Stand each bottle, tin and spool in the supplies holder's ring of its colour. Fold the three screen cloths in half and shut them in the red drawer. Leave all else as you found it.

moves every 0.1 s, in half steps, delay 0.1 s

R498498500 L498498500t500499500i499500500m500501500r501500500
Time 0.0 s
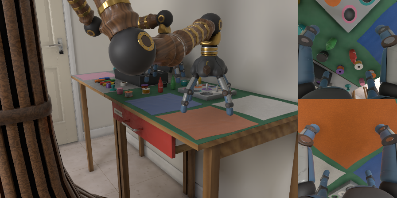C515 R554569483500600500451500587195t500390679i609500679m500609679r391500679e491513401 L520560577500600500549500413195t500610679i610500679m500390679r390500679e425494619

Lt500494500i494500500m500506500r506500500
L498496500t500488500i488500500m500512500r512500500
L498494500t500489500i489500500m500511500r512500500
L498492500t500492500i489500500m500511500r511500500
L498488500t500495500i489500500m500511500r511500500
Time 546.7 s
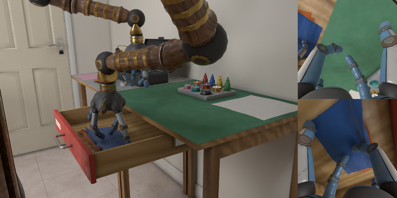C515 R458598492494599512431487571195t500380675i532500679m500639661r495500676e535509411 L488559547500600500473500596195t500621675i532500679m500362662r495500676e388459540

hold
R497500497
R496500495
R495500494
R492500494
R491500492
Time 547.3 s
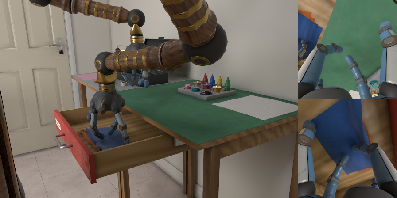C515 R458598491494599512431487571195t500379675i532500679m500639661r495500676e535510411 L488559547500600500473500596195t500621675i532500679m500362662r495500676e388459540

R491500492
R492500494
R492500494
R493500495e500498503
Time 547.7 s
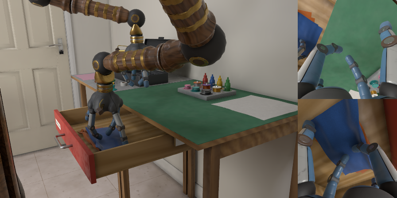C515 R456598490494599512431487571195t500379675i532500679m500639661r495500676e534510411 L488559547500600500473500596195t500621675i532500679m500362662r495500676e388459540

R496500495
R497498497
hold
hold
hold
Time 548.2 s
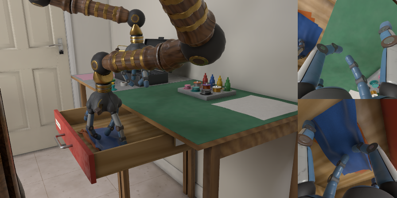C515 R455598490494599512431487571195t500379675i532500679m500639661r495500676e534510411 L488559547500600500473500596195t500621675i532500679m500362662r495500676e388459540

R497500497
R496500495
R493500495
R493500495
R496500495
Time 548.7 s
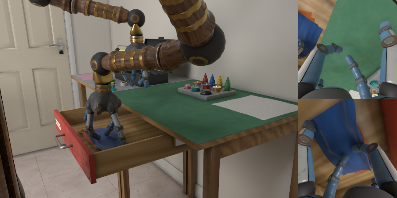C515 R455598490494599512431487571195t500379675i532500679m500639661r495500676e534510411 L488559547500600500473500596195t500621675i532500679m500362662r495500676e388459540

hold
R499500496
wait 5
R499498498
R499494498
